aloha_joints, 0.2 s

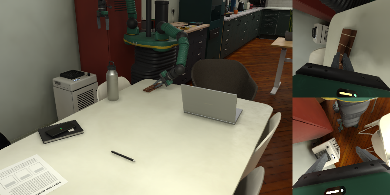R joints -5 0 -6 108 0 73 -1, 403 -200 398, 0 0 -100, 0 100 0, 110. L joints 76 91 42 57 -10 77 -42, 401 443 25, 15 -76 -63, -12 61 -78, 14. Torso joints 649. Base. Camera 1806 1739 739, -65 -65 -39, -71 71 0
[1.326, 1.591, 0.725, 0.999, -0.181, 1.351, -0.727, 0.13, -0.095, -0.001, -0.109, 1.877, -0.001, 1.266, -0.014, 1.00, 0.649, 0.000, 0.000, 0.000]

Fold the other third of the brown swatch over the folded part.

[1.331, 1.581, 0.726, 1.024, -0.179, 1.340, -0.722, 0.17, -0.095, -0.001, -0.109, 1.877, -0.001, 1.266, -0.014, 1.00, 0.649, 0.000, 0.000, 0.000]
